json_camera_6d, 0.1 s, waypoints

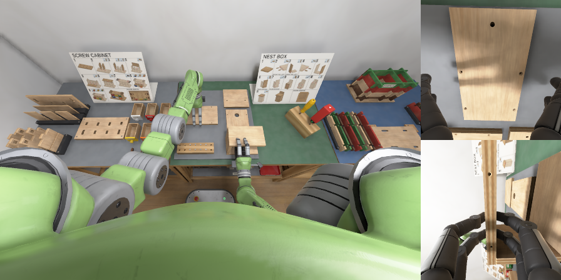R 152 7 705, 0 -90 43, 0 43 90, 8, tips 18 -11 145, 18 12 145, -18 12 145, -18 -12 146. L -78 -177 889, 0 43 91, -1 -91 43, 126, tips 19 100 127, 18 -102 129, -18 -102 129, -18 102 129. Base. Head 0 65. Camera 787, 0 -42 -91
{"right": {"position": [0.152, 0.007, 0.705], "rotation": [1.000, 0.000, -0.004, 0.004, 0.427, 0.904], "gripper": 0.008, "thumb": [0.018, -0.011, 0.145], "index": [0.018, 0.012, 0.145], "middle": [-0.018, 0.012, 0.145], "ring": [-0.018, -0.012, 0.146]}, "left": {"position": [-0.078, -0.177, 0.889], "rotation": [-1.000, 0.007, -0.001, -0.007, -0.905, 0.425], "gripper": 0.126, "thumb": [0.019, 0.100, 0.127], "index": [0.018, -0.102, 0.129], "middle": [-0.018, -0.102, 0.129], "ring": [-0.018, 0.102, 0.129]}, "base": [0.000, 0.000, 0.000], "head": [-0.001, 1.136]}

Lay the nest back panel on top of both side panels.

{"right": {"position": [0.153, 0.007, 0.705], "rotation": [1.000, -0.013, -0.006, 0.011, 0.424, 0.906], "gripper": 0.000, "thumb": [0.018, 0.022, 0.124], "index": [0.019, -0.037, 0.102], "middle": [-0.017, -0.036, 0.104], "ring": [-0.017, 0.036, 0.106]}, "left": {"position": [-0.078, -0.177, 0.889], "rotation": [-1.000, 0.004, -0.004, -0.006, -0.905, 0.425], "gripper": 0.126, "thumb": [0.019, 0.100, 0.127], "index": [0.018, -0.102, 0.129], "middle": [-0.018, -0.102, 0.129], "ring": [-0.018, 0.102, 0.129]}, "base": [0.000, 0.000, 0.000], "head": [0.007, 1.132]}
